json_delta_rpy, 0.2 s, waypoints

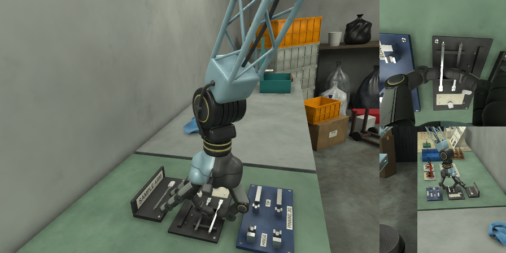R 702 -1 19, 7 1 -100, 99 15 7, 6, tips 0 -16 158, 30 122 159, 0 13 160, -30 122 159. Camera 494 440 440, 47 -81 -36, -88 -48 -8

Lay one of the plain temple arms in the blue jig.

{"arm": {"position": {"x": 0.2, "y": 0.0, "z": -0.2}, "rotation": {"roll": 0.0, "pitch": -0.1, "yaw": 0.0}, "thumb": {"thumb_x": 0.0, "thumb_y": 0.0, "thumb_z": -0.7}, "index": {"index_x": 0.0, "index_y": 3.6, "index_z": -3.5}, "middle": {"middle_x": 0.0, "middle_y": 0.0, "middle_z": -0.1}, "ring": {"ring_x": 0.0, "ring_y": 3.6, "ring_z": -3.5}}}
